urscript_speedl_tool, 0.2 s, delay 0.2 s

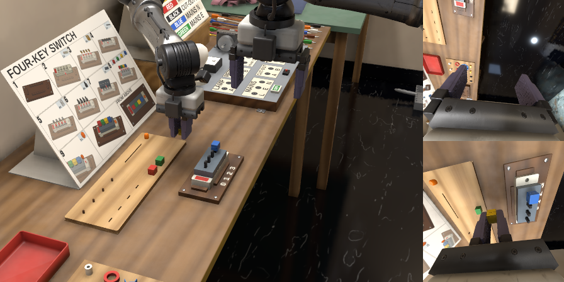R -68 628 1056, 0 100 0, 94 0 -35, 15. L 93 387 803, 0 100 0, 94 0 -34, 94. Base. Camera 1528, 0 53 85, 100 0 0

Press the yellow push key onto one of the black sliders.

speedl(in_tool([-0.021, 0.115, 0.023, 0.00, 0.00, 0.00]), a=5) # right
rq_move(254) # right
speedl(in_tool([0.000, 0.000, 0.000, 0.00, 0.00, 0.00]), a=5) # left
rq_move(0) # left
set_base([0.000, 0.000, 0.00])
